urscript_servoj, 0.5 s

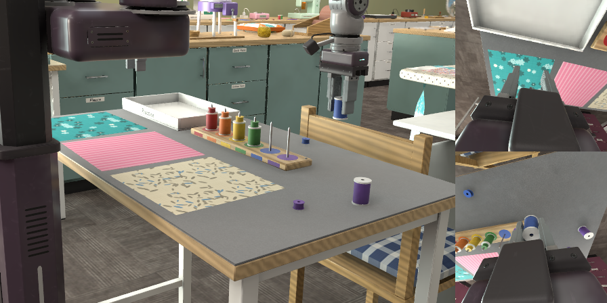R joints 7 39 37 74 -1 30 -5, 488 -242 134, 0 -1 -100, -1 -100 1, 31. L joints 35 22 37 109 0 12 -35, 312 363 160, 0 0 -100, -1 -100 0, 46. Torso joints 819. Base. Camera -456 -1074 378, 58 76 -28, 80 -60 3
servoj([0.1207, 0.6722, 0.6408, 1.2957, -0.0140, 0.5266, -0.0938]) # right
rq_move(171) # right
servoj([0.6060, 0.3888, 0.6380, 1.9065, 0.0007, 0.2062, -0.6155]) # left
rq_move(129) # left
set_torso([0.819])
set_base([0.000, 0.000, 0.0000])

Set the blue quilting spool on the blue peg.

servoj([-0.0723, 0.5107, 0.7541, 1.4970, -0.0077, 0.3812, 0.0929]) # right
rq_move(179) # right
servoj([0.6061, 0.3889, 0.6381, 1.9064, 0.0026, 0.2058, -0.6175]) # left
